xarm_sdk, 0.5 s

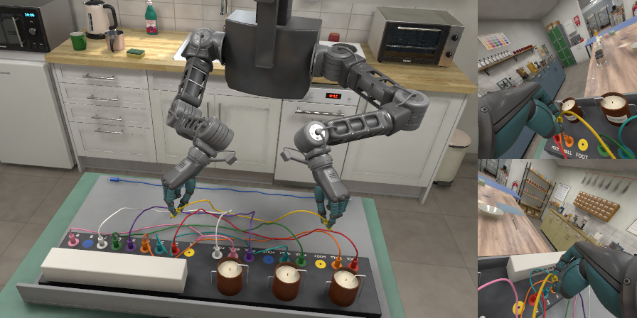R 717 -75 194, 24 -5 -97, 77 -60 22, 0, tips 12 37 123, 21 57 125, 6 45 63, -11 43 55. L 641 307 197, 24 10 -97, -67 -70 -24, 1, tips 15 -35 124, 17 -58 126, 7 -45 63, -10 -43 55. Base. Camera 1387 269 899, -78 -21 -59, -28 96 3
right.set_servo_cartesian([717.3, -75.4, 193.6, 167.3, -6.2, 53.2])
right.set_gripper_position(0)
right.move_thumb(11.7, 37.0, 122.8)
right.move_index(21.5, 57.4, 124.7)
right.move_middle(6.1, 45.5, 62.9)
right.move_ring(-10.8, 43.2, 55.3)
left.set_servo_cartesian([641.0, 307.4, 197.4, -166.3, -5.9, -45.0])
left.set_gripper_position(9)
left.move_thumb(15.0, -35.4, 124.0)
left.move_index(17.0, -57.8, 125.7)
left.move_middle(6.5, -45.2, 62.8)
left.move_ring(-10.0, -43.0, 55.5)
base.move(0.0, 0.0, 0.0)

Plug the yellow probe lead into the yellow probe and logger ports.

right.set_servo_cartesian([741.8, -34.7, 140.2, 173.4, -23.7, 40.8])
right.move_thumb(21.2, 54.5, 116.5)
right.move_index(19.3, 38.9, 116.3)
right.move_middle(6.1, 45.5, 63.0)
right.move_ring(-10.3, 42.8, 55.5)
left.set_servo_cartesian([663.5, 312.7, 135.5, -173.7, -22.4, -30.4])
left.set_gripper_position(0)
left.move_thumb(18.2, -53.8, 116.9)
left.move_index(19.0, -38.7, 117.1)
left.move_middle(6.5, -45.2, 62.7)
left.move_ring(-10.0, -43.1, 55.4)
base.move(-0.1, 0.0, 0.0)
